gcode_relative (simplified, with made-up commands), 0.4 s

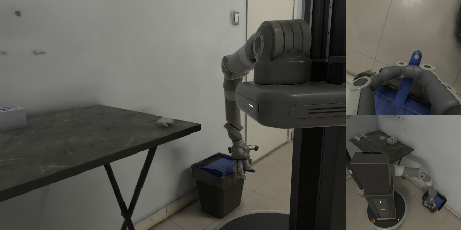R -32 -610 296, -27 -6 -96, 50 85 -19, 64, tips 0 -39 176, 30 -25 119, 0 49 179, -30 45 178. Camera 354 683 938, 1 -98 -22, -100 1 -6

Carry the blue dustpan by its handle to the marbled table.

G91 G1 X0.0 Y0.0 Z0.0 A0.0 B0.0 C0.0 S14.1
M100 (thumb) 0.0 33.8 -7.5
M100 (middle) 0.0 -23.8 -3.3
M100 (ring) 0.0 -13.8 2.0
